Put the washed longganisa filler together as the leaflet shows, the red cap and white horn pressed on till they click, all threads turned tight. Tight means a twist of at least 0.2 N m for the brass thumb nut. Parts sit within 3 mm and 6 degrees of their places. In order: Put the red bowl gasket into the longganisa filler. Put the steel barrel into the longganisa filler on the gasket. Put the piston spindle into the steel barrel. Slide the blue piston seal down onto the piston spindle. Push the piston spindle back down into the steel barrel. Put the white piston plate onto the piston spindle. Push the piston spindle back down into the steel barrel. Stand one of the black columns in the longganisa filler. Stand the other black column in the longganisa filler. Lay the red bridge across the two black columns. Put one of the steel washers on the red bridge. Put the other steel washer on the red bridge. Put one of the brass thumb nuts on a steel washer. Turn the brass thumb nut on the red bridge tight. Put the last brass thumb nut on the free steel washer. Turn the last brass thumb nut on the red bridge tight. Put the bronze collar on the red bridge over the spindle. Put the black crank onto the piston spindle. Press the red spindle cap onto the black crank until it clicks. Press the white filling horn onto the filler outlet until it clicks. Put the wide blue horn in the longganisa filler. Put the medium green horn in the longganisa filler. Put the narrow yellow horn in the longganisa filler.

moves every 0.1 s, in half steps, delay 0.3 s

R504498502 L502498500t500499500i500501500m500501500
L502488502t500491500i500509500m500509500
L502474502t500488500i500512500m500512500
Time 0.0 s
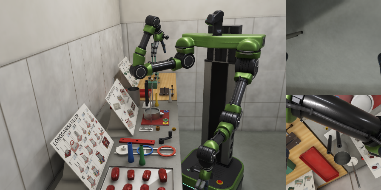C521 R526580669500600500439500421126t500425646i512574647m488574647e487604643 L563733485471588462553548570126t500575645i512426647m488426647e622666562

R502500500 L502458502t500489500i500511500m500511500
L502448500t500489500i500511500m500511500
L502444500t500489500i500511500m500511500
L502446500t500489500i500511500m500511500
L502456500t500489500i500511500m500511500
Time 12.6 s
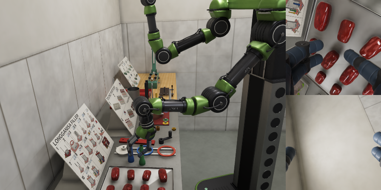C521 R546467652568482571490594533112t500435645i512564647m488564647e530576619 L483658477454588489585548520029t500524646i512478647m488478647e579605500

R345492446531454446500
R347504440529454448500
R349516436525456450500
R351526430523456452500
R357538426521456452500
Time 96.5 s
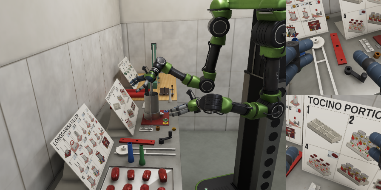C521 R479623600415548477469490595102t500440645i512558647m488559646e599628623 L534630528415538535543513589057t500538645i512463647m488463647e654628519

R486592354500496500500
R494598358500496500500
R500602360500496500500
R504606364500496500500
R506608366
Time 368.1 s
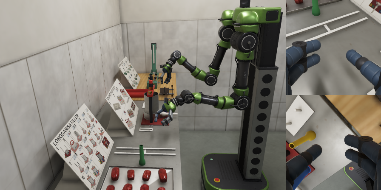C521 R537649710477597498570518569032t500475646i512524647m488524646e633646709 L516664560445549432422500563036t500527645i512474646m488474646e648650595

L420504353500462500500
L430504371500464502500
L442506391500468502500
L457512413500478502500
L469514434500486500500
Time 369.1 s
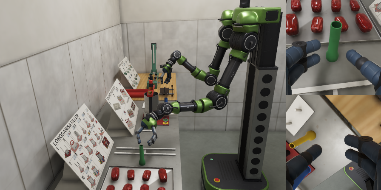C521 R537649710477597498570518569032t500475646i512524647m488524646e633646709 L494668515475549416404500528036t500527645i512474646m488474646e607641583

hold
L496508486
L490516472
L487524458
L487528452498500500500
L487524454
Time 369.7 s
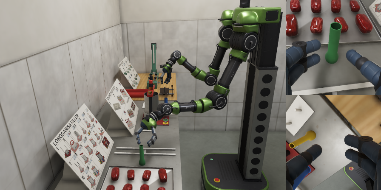C521 R537649710477597498570518569032t500475646i512524647m488524646e633646709 L493668513475549416404500528036t500527645i512474646m488474646e606640581

L491520462
L494510476500500502500
hold
hold
Lt500496500i500503500m500503500
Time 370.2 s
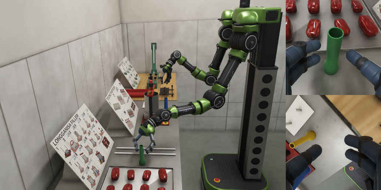C521 R537649710477597498570518569032t500475646i512524647m488524646e633646709 L490673505476548416404501528036t500527645i512474646m488474646e601637578

Lt500495500i500504500m500504500
Lt500495500m500504500
Lt500495500i500504500m500504500
Lt500495500i500504500m500504500
Lt500495500m500504500
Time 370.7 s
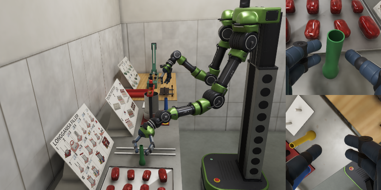C521 R537649710477597498570518569032t500475646i512524647m488524646e633646709 L490674504475548416404500528032t500525645i512476646m488476646e601637577

Lt500495500i500504500m500504500
Lt500495500i500504500m500504500
Lt500495500m500504500
Lt500499500i500499500m500499500
Lt500496498i500502499m500503499
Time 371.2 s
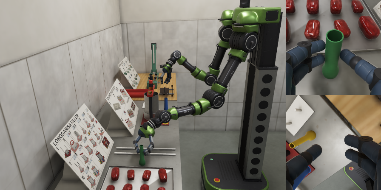C521 R537649710477597498570518569032t500475646i512524647m488524646e633646709 L490674504475548416404500528020t500518645i512481646m488481646e601637577

Lt500492496i500506498m500506498
Lt500489495i500509497m500509497
L502490500t500491496
L502484500m500509497
L502478500
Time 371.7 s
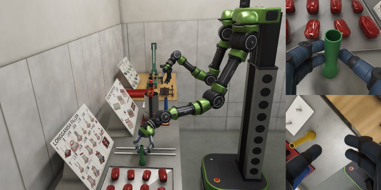C521 R537649710477597498570518569032t500475646i512524647m488524646e633646709 L490674504475548416404500528016t500515645i512482646m488482646e601637577

L502478502
L502482502
hold
hold
hold
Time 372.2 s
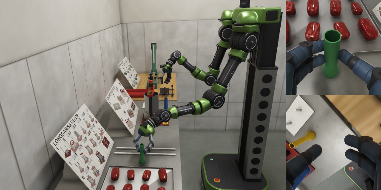C521 R537649710477597498570518569032t500475646i512524647m488524646e633646709 L490672504475548416404500528015t500514645i512482646m488482646e601637577

hold
hold
hold
L504496502
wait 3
L510488518500502500500
L517478540500506500500
L533466577500512500500
L544460605498518498500
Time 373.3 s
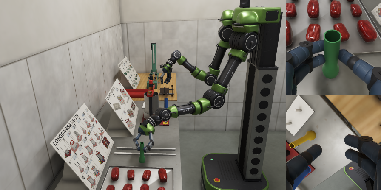C521 R537649710477597498570518569032t500475646i512524647m488524646e633646709 L490670504475548416404500528015t500514645i512482646m488482646e601637577

L554462629498522498500
L558466641498526498500
L560472647500528498500
L562478649500530498500
L562482649500530500500
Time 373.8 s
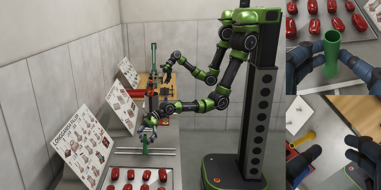C521 R537649710477597498570518569032t500475646i512524647m488524646e633646709 L495665518469548418407500536015t500514645i512482646m488482646e612643584

L562486651500532500500
L560490651500532500500
L560492651500532498500
L558494651498534498500
L558496651498534498500
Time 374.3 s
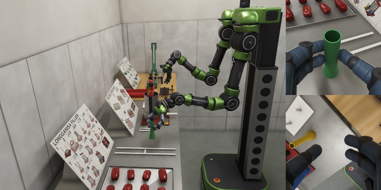C521 R537649710477597498570518569032t500475646i512524647m488524646e633646709 L507661551452548427417501556015t500514645i512482646m488482646e635649593

L558498651500534498500
L558500651500534498500
L558500651500534498500t500492498i500509497m500509497
L558502651500536498500
L554504645500534498500
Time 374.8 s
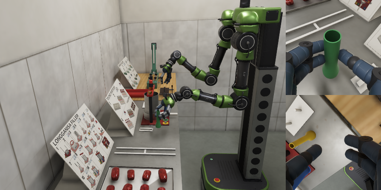C521 R537649710477597498570518569032t500475646i512524647m488524646e633646709 L517660578439549438430503571015t500514645i512482646m488482646e648650594

L552506637500534498500
L544510619500530498500
L537514599500528500500
L525526568500522500500
L515534540
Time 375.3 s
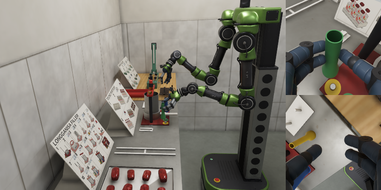C521 R537649710477597498570518569032t500475646i512524647m488524646e633646709 L527660607427549453448504585015t500515645i512483646m488483646e657649590

L508530518
hold
L504508502502502500500
hold
hold
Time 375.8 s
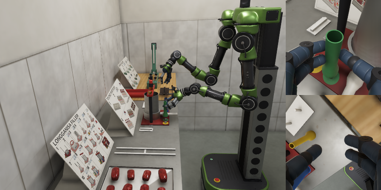C521 R537649710477597498570518569032t500475646i512524647m488524646e633646709 L532665621421549463460504591015t500515646i512483646m488483646e660648587

hold
L502504498504500500500
L502510496506500500500
L502516496t500491496i500507498
L502518496504500500500
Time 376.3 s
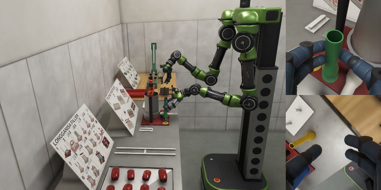C521 R537649710477597498570518569032t500475646i512524647m488524646e633646709 L532666621421550464460503592015t500515646i512483646m488483646e660648587

L502518498
L502518500
L502512500
hold
hold
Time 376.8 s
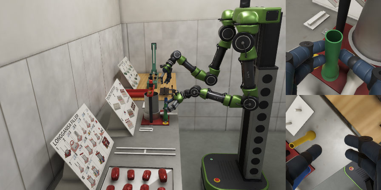C521 R537649710477597498570518569032t500475646i512524647m488524646e633646709 L532670620421551465460501592015t500515645i512483646m488483646e661648587

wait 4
L502500498
hold
hold
hold
R502484500 L500506498
R502468500 L500510498t500493498i500506498m500506498
R502450500 L500510498t500498499i500502499m500502499
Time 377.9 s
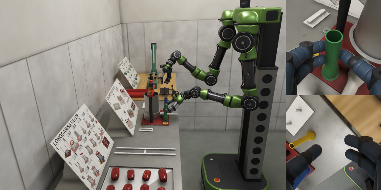C521 R537649710477597498570518569032t500475646i512524647m488524646e633646709 L532671620421551466460501592015t500515645i512483646m488483646e661648587

R502442498 L504504500t500501500i500499500m500499500
R502444498 L520490506t500502500i500498500m500498500
R502450498 L542476517t500503500i500497500m500496500
R502466500 L569456535500504500500t500504500i500496500m500496500
R502480500 L589444557500508500500t500507500i500495500m500495500
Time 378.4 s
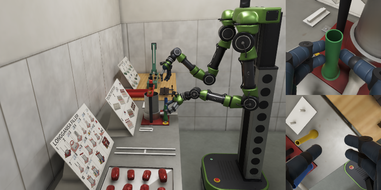C521 R537642710476597498570518569032t500475646i512524647m488524646e630645710 L532672620421551465460501592018t500517645i512482646m488482646e661648587

L585446593500516502500
L566458625500522502500
L538474651500528502500t500502500
L513486666500530502500
L493496672500532500500
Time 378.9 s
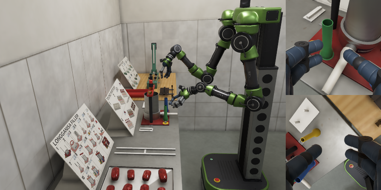C521 R537637710476597498570518569032t500475646i512524647m488524646e625644711 L545664631419550470465501594030t500524645i512477646m488477646e665646580

L477504672500532500500
L464510665502532500500
L454514653502530502500
L446516629502528502500
L444518601500524502500
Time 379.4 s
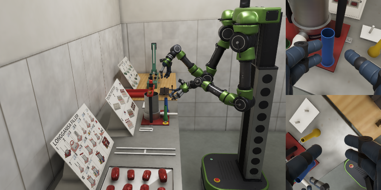C521 R537637710477597498570518569032t500475646i512524647m488524646e625644711 L546662663414550486484501599032t500525645i512476646m488476646e652649586

L443522567500518500500
L447524539502514500500
L462518517
hold
hold
